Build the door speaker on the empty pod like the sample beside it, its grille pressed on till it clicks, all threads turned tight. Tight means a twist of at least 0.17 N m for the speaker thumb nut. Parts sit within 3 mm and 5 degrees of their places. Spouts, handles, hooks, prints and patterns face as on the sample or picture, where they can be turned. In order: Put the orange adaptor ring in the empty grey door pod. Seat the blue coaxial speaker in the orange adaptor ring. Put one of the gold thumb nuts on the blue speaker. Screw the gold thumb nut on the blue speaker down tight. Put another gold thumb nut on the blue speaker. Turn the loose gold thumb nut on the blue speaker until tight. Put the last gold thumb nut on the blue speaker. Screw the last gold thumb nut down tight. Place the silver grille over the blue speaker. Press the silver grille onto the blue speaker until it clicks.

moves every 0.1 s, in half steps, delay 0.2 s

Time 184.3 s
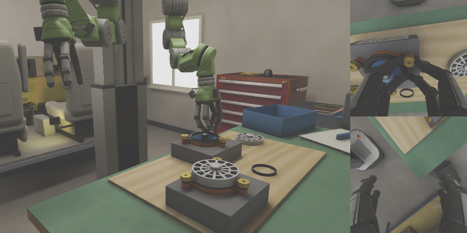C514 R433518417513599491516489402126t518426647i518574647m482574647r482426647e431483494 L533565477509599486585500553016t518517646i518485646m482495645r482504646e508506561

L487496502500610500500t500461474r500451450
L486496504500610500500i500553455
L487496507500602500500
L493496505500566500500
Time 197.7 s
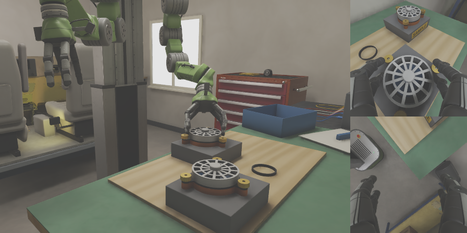C514 R433518417513599491516489402126t518426647i518574647m482574647r482426647e431482494 L527562461497565424400500504102t518559646i518441647m482440646r482561646e504511581

Lt500508500i500492500m500493500r500507500
hold
Lt500501500m500502501r500498501
hold
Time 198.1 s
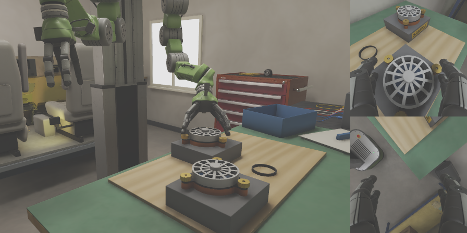C514 R433518417513599491516489402126t518426647i518574647m482574647r482426647e431482494 L527562461497565424400500504126t518574647i518426647m482424646r482576646e504511581

Lm500501500
L501494503
L499482502
L498474504
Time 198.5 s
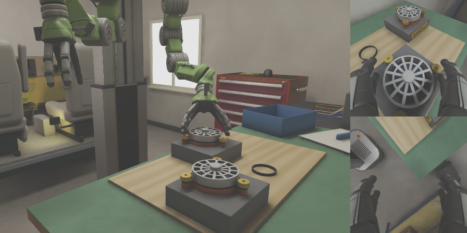C514 R433518417513599491516489402126t518426647i518574647m482574647r482426647e431482494 L527562461497565424400500504126t518574647i518426647m482426647r482574647e504511581

hold
L501492503
hold
hold
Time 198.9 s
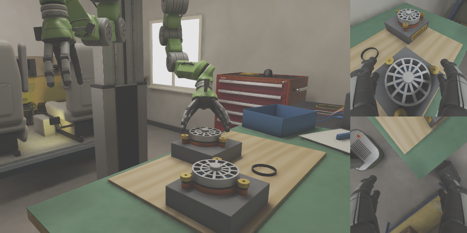C514 R433518417513599491516489402126t518426647i518574647m482574647r482426647e431482494 L527559461497565424400500504126t518574647i518426647m482426647r482574647e504511582

L501486503506500501500t500496500i500505500m500505500r500495500
L499474502513500500500t500490500i500510500m500510500r500490500
L499470502523500499500t500488500i500511500m500512500r500489500
L499480502535500498500t500490500i500510500m500511500r500489500
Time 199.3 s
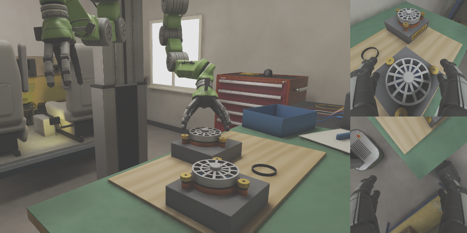C514 R433518417513599491516489402126t518426647i518574647m482574647r482426647e431482494 L527556461496568427400499504123t518570647i518431647m482431647r482569647e504509580

L500486500547500498500t500493500i500510500m500511500r500489500
L500492500554500497500t500495500i500510500m500511500r500489500
L500498500556500498500t500495500i500510500m500510500r500489500
L501502503556500498500t500494500i500503500m500504500r500496500
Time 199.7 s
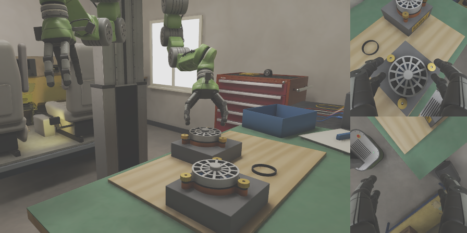C514 R433518417513599491516489402126t518426647i518574647m482574647r482426647e431482494 L527554462498589454400500504096t518557647i518445647m482446647r482554647e507502567

L500504504551502498500t500493500i500503500m500504500r500496500
L500506504545502497500t500499500i500501500m500501500r500499500
L500512504535500498500t500492501i500520499m500520499r500480499
L500514504528500499500t500501500i500501500m500501500r500499500
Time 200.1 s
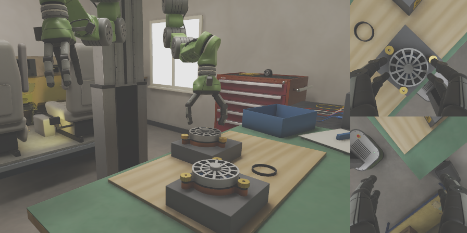C514 R433518417513599491516489402126t518426647i518574647m482574647r482426647e431482495 L527556462499599483400500505087t518552647i518449647m482451647r482550647e510492549

L500516504521500500500t500497500i500501500m500501500r500499500
L500514504514500499500t500500499i500493500m500492500r500508500
L500510504
hold
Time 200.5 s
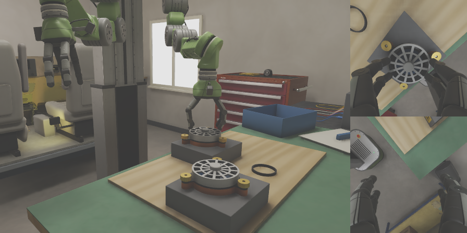C514 R433518417513599491516489402126t518426647i518574647m482574647r482426647e431482495 L527559463500600500400500504080t518549647i518453647m482454647r482546647e512486539

hold
Lm500499500
hold
L499502502
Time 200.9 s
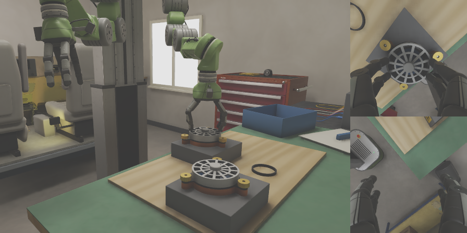C514 R433518417513599491516489402126t518426647i518574647m482574647r482426647e431482495 L527560463500600500400500504080t518549647i518452647m482453647r482548647e512486538

L499506502
L501506503
L501506503
L500510504
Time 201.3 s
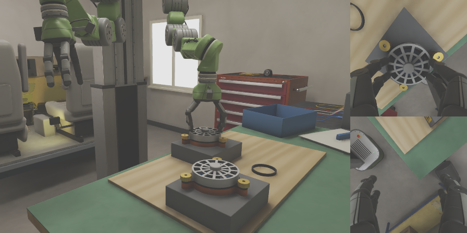C514 R433518417513599491516489402126t518426647i518574647m482574647r482426647e431482495 L527561463500600500400500504080t518548647i518452647m482452647r482548647e512487538

L498518504
L500528504
L500538504r500501500
L500548504
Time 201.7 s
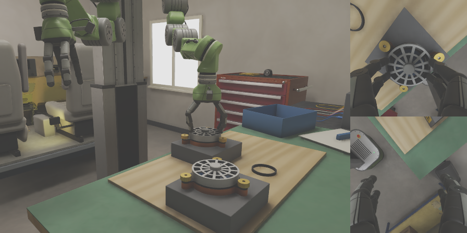C514 R433518417513599491516489402126t518426647i518574647m482574647r482426647e431482495 L527561463500600499400500504080t518548647i518452647m482452646r482548646e512487538

L498552504i500499500r500500501
L498548504m500499501
L500538504m500499501r500499503e498520508
L500524504i500499501e499518511
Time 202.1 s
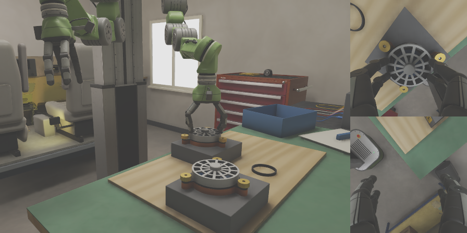C514 R432517418513599491517489402126t518426647i518574647m482574647r482426647e431483494 L527562463501600499400501504080t518548647i518452646m482452646r482549644e512486536

L500508504r500500503
L500496504r500500503
L500488504m500499501
L500486504
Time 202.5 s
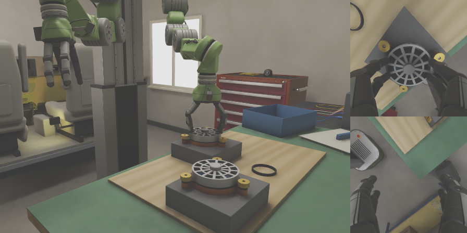C514 R433518416513599492516490402126t518426647i518574647m482574647r482426647e431483494 L527561463500600501400500504081t518548647i518451647m482451647r482548648e512487538

Lm500501500r500500499
Li500501500
hold
L499498502498500499500t500504500i500497500m500496500r500504499
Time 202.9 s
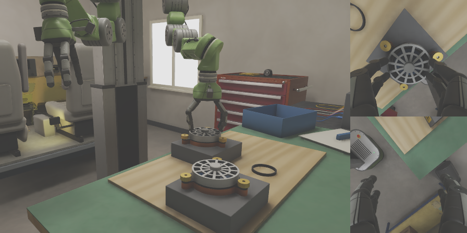C514 R433518417513599491516489402126t518426647i518574647m482574647r482426647e431482495 L527560463500600500400500504081t518548647i518451647m482452647r482548647e512487538

L499490502494500499500t500509500i500491500m500490500r500510500
L499482502486500501500t500514500i500486500m500485500r500515500
L501478503477500501500t500515500i500484500m500485500r500516500
L500480504468500501500
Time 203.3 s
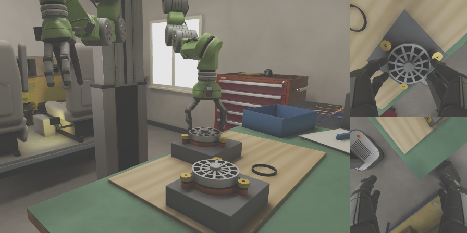C514 R433518417513599492516490402126t518426647i518574647m482574647r482426647e431482495 L527558463500600495400500504097t518557647i518444647m482444647r482557647e511488542

L499484506459500501500
L500490504453500502500
L500494504451500503500
L501496503449500502500
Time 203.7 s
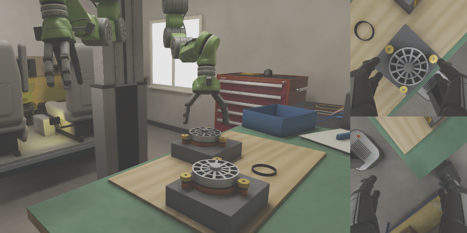C514 R433518417513599491516489402126t518426647i518574647m482574647r482426647e431482495 L527555463499595469400500504118t518567647i518433647m482434647r482567647e509497557

L500498504451500503500
L500502504453500502500
L500506504459500501500
L500510504465500502500
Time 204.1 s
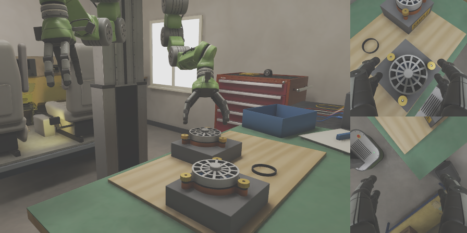C514 R433518417513599492516489402126t518426647i518574647m482574647r482426647e431482494 L527554462497579439400500504119t518567647i518433647m482434647r482567647e506505574

L501516503474500502500
L501520503481500501500
L501522503488500501500
L500520504
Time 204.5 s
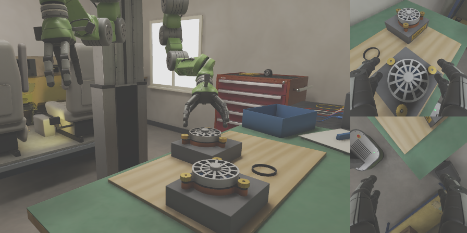C514 R433518417513599491516489402126t518426647i518574647m482574647r482426647e431482494 L527556462497566425400500504119t518567647i518433647m482434647r482567647e504510582

L498518504
L498516504
L499514502
L501512503
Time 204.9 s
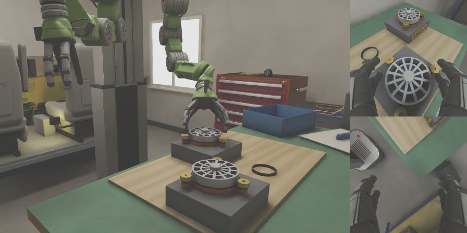C514 R433518417513599491516489402126t518426647i518574647m482574647r482426647e431482494 L527560462497564424400500504119t518567647i518433647m482434647r482567647e504511582

hold
hold
hold
L500500500t500494500i500505500m500505500r500495500
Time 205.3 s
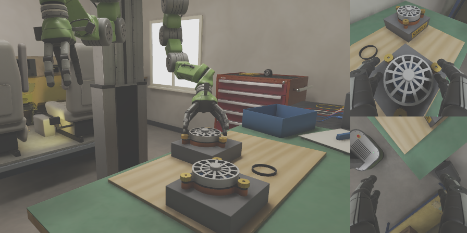C514 R433518417513599491516489402126t518426647i518574647m482574647r482426647e431482494 L527562462497564424400500504119t518567647i518433647m482434647r482567647e504511582

Li500510500m500509500r500490500
Lm500504500
L499500502t500498500i500504500m500504500r500497500
Li500502500m500499500r500502500
Lt500499500
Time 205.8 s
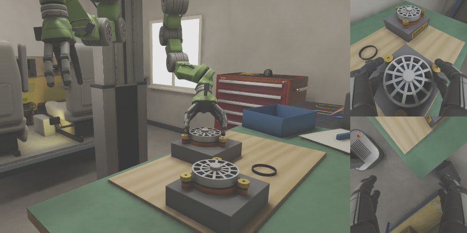C514 R433518417513599491516489402126t518426647i518574647m482574647r482426647e431482494 L527562461497564424400500504103t518561647i518442647m482440647r482561647e504511582

Lt500497500
Lt500499500i500502500m500503500r500497500
Lt500495501i500508501m500509501r500490501
Lt500498500i500501500m500504500r500496500
Lt500499500i500502500m500502500
Lt500497500i500505500m500508501r500492501
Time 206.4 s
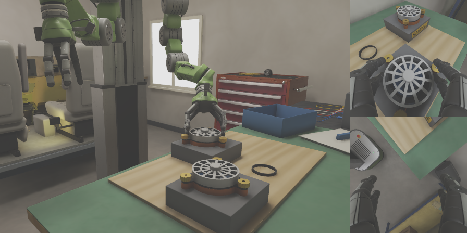C514 R433518417513599491516489402126t518426647i518574647m482574647r482426647e431482494 L527562461497564424400500504094t518557647i518447647m482441647r482560647e504511582

L501494503t500493501i500512501m500514502r500486502
L501492503t500492501i500512501m500515502r500485502
Lt500503499i500493499m500502500r500497500
hold
Lm500502499r500496500
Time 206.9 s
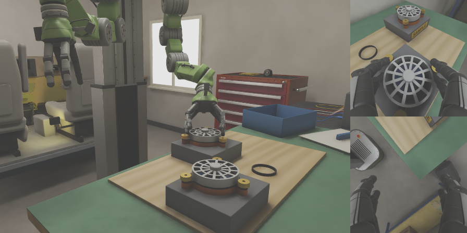C514 R433518417513599491516489402126t518426647i518574647m482574647r482426647e431482494 L527562461497565424400500504078t518550648i518456648m482442647r482560647e504511582

Lm500503499r500494500
Lt500503500i500495500m500499500r500499500
Lt500507500i500491500m500493500r500505500
Lt500511500i500487500m500488500r500512500
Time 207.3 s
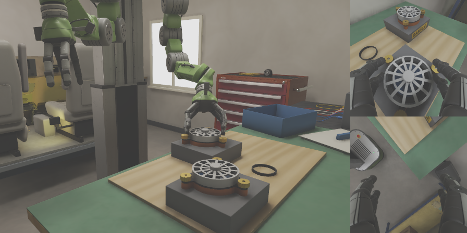C514 R433518417513599491516489402126t518426647i518574647m482574647r482426647e431482494 L527562461497564423400500504098t518557647i518443647m482440646r482560646e504511582

Lt500513501i500489501m500489501r500515500
Lm500494501r500509500
Li500494500m500496501
Lt500503499
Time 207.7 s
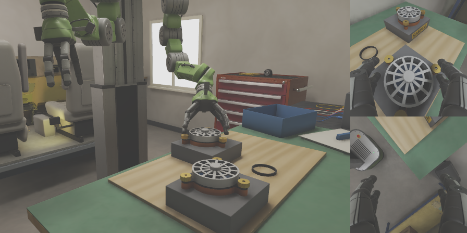C514 R433518417513599491516489402126t518426647i518574647m482574647r482426647e431482494 L527561461497564423400500504126t518572647i518429647m482428647r482575646e504511582

Lm500499500
hold
L498496504
L500482504
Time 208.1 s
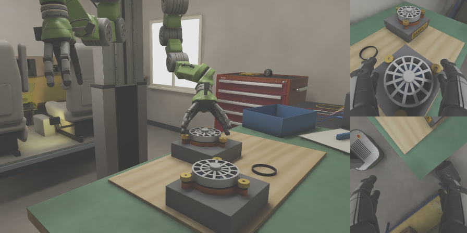C514 R433518417513599491516489402126t518426647i518574647m482574647r482426647e431482494 L527561461497564424400500504126t518574647i518425647m482426647r482575646e504511582

L500466504
L500446504
L497432510
L493420521
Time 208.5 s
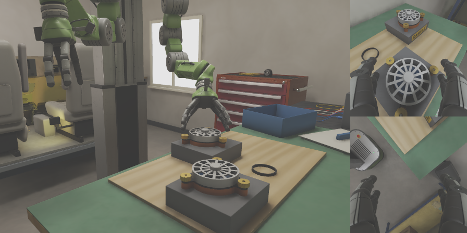C514 R433518417513599491516489402126t518426647i518574647m482574647r482426647e431482494 L527555462497564423400500504126t518574646i518425647m482426647r482575646e504510583

L486422534
L484434543
L481452551
L482472550
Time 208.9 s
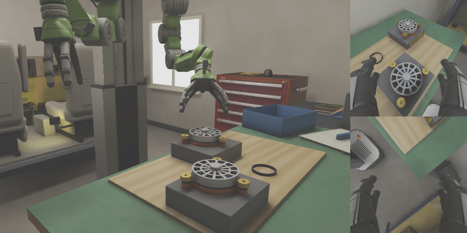C514 R433518417513599492516489402126t518426647i518574647m482574647r482426647e431482494 L525540467497564423400500504126t518574646i518425647m482426647r482575646e502507588

L484488542
L491496525
hold
hold
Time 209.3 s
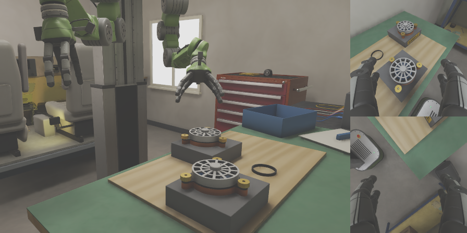C514 R433518417513599491516489402126t518426647i518574647m482574647r482426647e431482494 L522536476497564423400500504126t518574646i518425647m482426647r482575646e499505596

hold
hold
hold
hold
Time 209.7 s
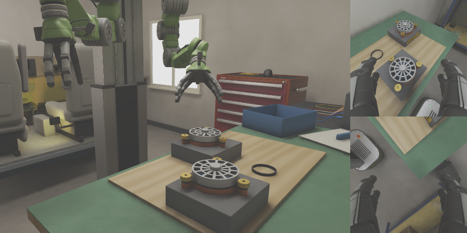C514 R433518417513599491516489402126t518426647i518574647m482574647r482426647e431482494 L522537475497564424400500504126t518574646i518425647m482426647r482575646e499505596

hold
hold
hold
hold
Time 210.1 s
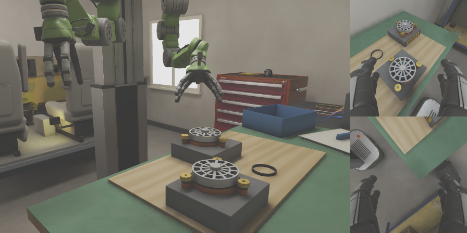C514 R433518417513599491516489402126t518426647i518574647m482574647r482426647e431482494 L522537475497564424400500504126t518574646i518425647m482426647r482575646e499505596

hold
hold
hold
hold
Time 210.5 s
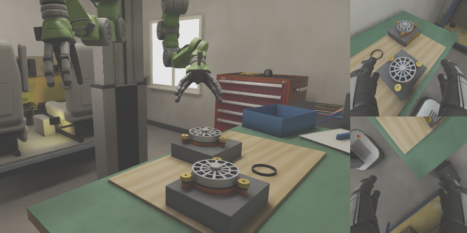C514 R433518417513599491516489402126t518426647i518574647m482574647r482426647e431482494 L522537475497564424400500504126t518574646i518425647m482426647r482575646e499505596

done
